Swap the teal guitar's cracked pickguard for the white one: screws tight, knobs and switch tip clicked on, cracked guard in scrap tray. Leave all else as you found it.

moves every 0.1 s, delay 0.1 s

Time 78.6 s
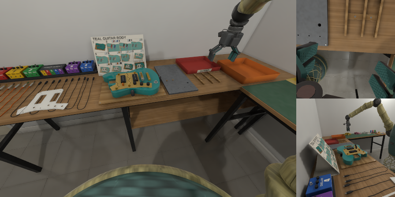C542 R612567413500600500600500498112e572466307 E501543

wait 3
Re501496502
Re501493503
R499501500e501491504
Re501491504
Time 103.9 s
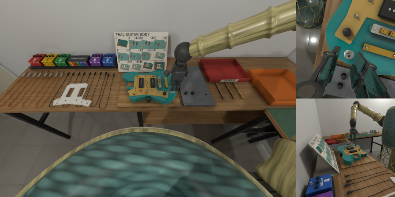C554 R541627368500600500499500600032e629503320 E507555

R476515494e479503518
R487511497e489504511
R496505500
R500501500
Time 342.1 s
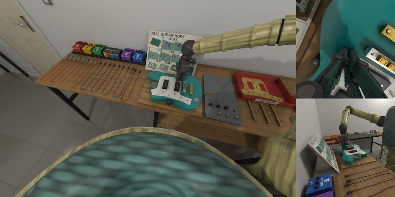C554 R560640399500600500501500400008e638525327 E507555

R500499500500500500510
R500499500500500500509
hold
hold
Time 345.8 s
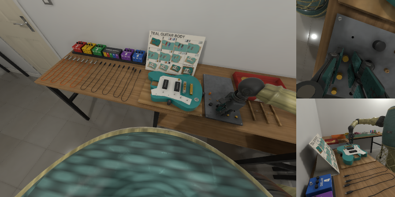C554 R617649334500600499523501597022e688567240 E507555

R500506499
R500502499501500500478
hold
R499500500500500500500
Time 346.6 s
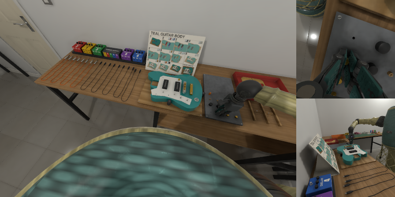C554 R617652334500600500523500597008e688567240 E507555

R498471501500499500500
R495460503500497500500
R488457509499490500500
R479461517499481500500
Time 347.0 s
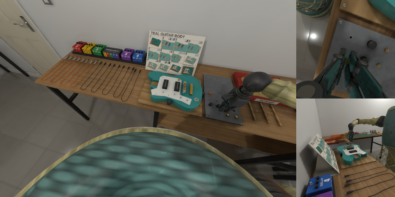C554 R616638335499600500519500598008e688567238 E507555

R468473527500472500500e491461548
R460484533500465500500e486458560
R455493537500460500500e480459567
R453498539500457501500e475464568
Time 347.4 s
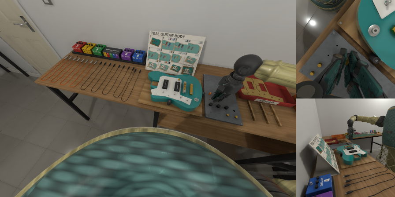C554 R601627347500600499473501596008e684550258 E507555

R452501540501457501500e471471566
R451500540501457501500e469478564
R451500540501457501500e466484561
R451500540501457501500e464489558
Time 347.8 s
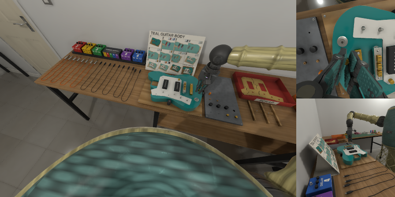C554 R580627364500600499420501560008e671536288 E507555

R452500540501457501500e463493554
R452500540501456501500e462497551
R453501540501456501500e462502548
R454501539500457500500e462505545
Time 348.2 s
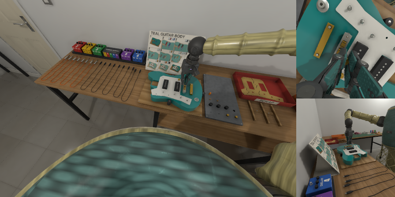C554 R559627382500600499400500497008e654532313 E507555

R456502538501459500500e462507541
R458504535501462501500e463510537
R465510529501469501500e470512530
R475516522501477501500e477514523
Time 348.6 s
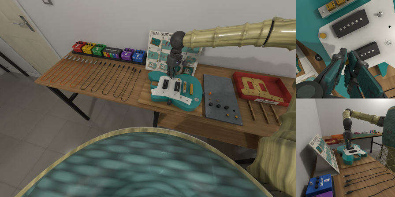C554 R540628397500600499419499442008e637535332 E507555

R487513512501487500500e487510513
R497506504501495500500
hold
R500500500
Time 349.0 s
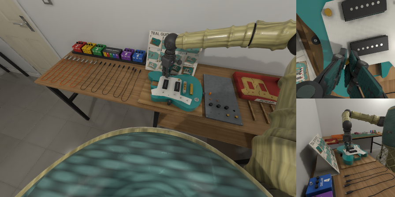C554 R534633402500600500430500428008e630539338 E507555

hold
R501500500
R501500500
R495502504
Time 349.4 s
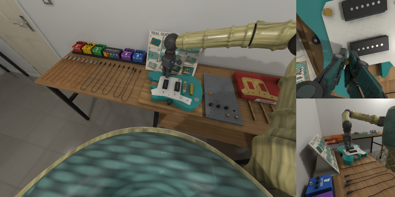C554 R535633402500600500430500429008e630539338 E507555

R490506510
R489509511
R492510508
R496508504
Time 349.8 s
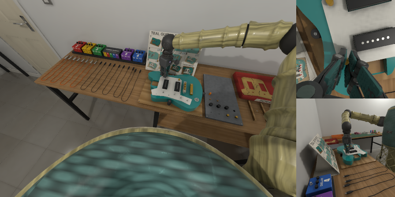C554 R531636406500600499430499429008e626540341 E507555

R498505501
R499503500
R500502499
R500501500
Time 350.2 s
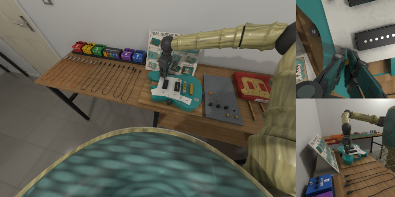C554 R530638406500600500430500429008e625541343 E507555

R499500500
R499500500
hold
R500500500500503500500e501502500
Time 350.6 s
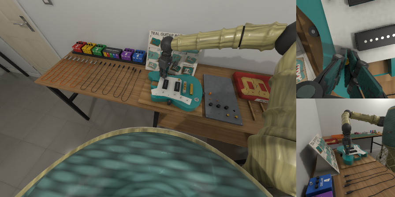C554 R530639406500600500430500429008e625541343 E507555

R500501500500520500500e501502500
R500503500500539500500
R500503500500547500500e496491500
R500501500500550500500
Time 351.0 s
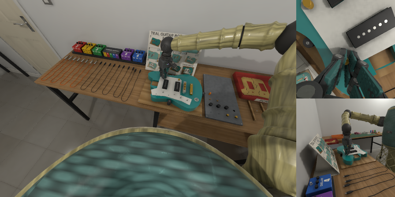C554 R530639406500600500408499461008e624541343 E507555

R500501500500550500500e495491500
R500501500500550500500
R500501500500550500500e494490500
R500501500500550499500
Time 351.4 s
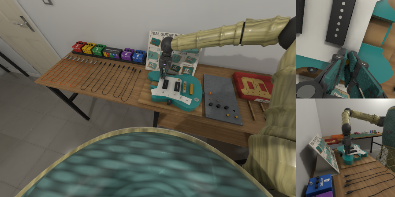C554 R530639406499600499407499537008e622536343 E507555

R500501500500550500500e493489500
R500501500500551500500
R500501500500552499500e491488500
R500501500500552499500
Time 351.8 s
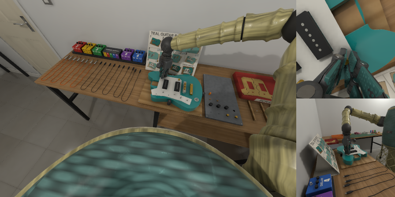C554 R530639406499600500460500591008e619530343 E507555

R500501500500552500500e489486500
R500501500500552500500
R500501500500552499500e487484500
R500501501500553499500
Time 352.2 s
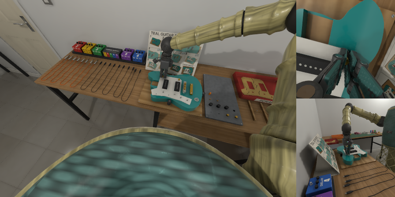C554 R530639407499600500537500593008e615524342 E507555

R500501501500552500500e485483499
R500501501500552500500e484484499
R500501501500554500500
R500502501500554500500e479480499
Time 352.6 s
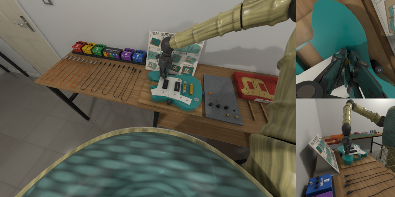C554 R530639407499600500593501537008e608516342 E507555

R500501501500555500500e478481499
R499501501500555500500
R499502501500556499500e471479498
R499502501500557499500
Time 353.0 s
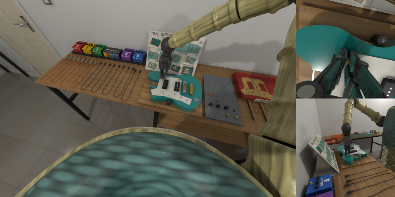C554 R530639407499600500589501455008e598507341 E507555

R499502501500557500500e466479496
R499502501500557500500
R499502501500557499500e461482496
R498502501500557499500
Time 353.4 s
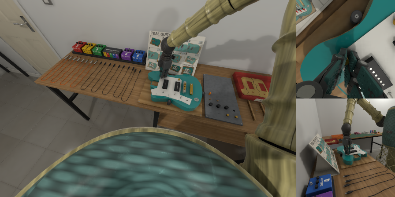C554 R530639407499600500523500403008e584497339 E507555

R499501501500541500500
R499501501500517500500
hold
hold
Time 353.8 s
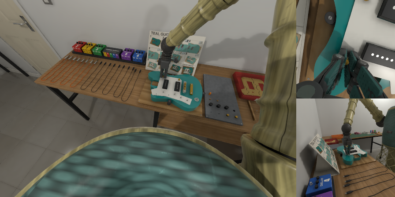C554 R531639407499600500475500403008e572492337 E507555

R499500500500499500510
R501499500500495500507
R501494499500475500500e521504500
R500490499500453500500e537509500
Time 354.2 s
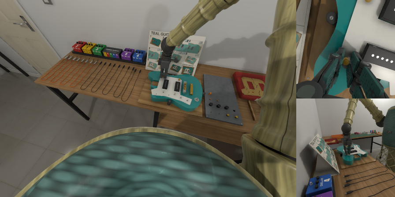C554 R531639406499600500483500401015e573492337 E507555

R500493500500444500500e541516503
R500498500500443500500e538520505
R499500501500442500500
R499500500500442500500e533523504
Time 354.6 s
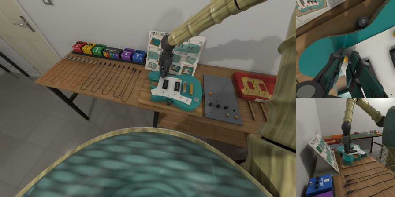C554 R531637406500600500563500422015e589498338 E507555

R500500499500444500500
R501500500500445500500e528523503
R499500500500445500500
R499500500499445500500e523523504
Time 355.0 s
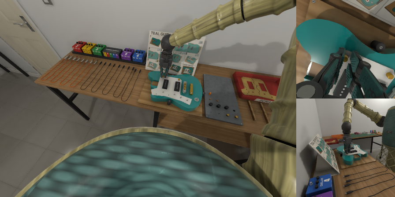C554 R531636406500600500600500497015e602508339 E507555

R499500500499447500500
R500501500500448501500e518520502
R499500500500448501500e517520501
R500499500500448500500e516519501
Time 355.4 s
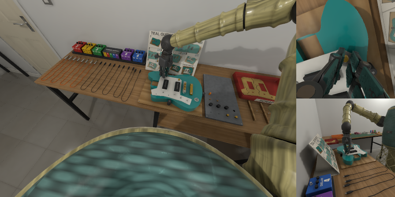C554 R531636406499600500570501571015e611517341 E507555

R500500499500448500500
R499501500500447500500e512516501
R499501500500447500500
R500500500500448500500e510516501
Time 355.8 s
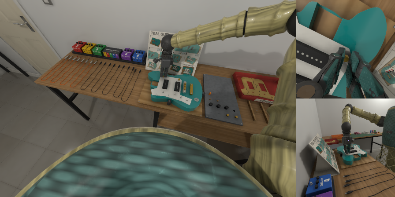C554 R531636406499600499497501600015e617525342 E507555

R500500499500448500500
R500500499500449500500e508514501
R499500500500450500500
R499500500500450500500e507514501
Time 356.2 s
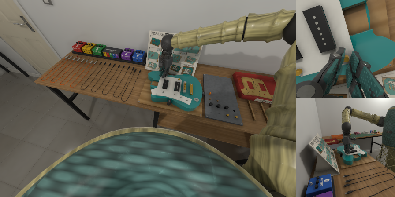C554 R531636406500600499427500569015e621532342 E507555

R499499500500450500500
R500500500500450500500e507512500
R500500500500450500500
R499502499500450500500e505513501
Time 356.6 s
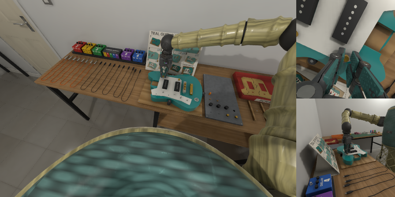C554 R531636406500600500400500499015e623537342 E507555

R499505500500450500500
R500509500500451500485e503513502
R500507500500467500500e504512501
R500503500500487500500e502505500
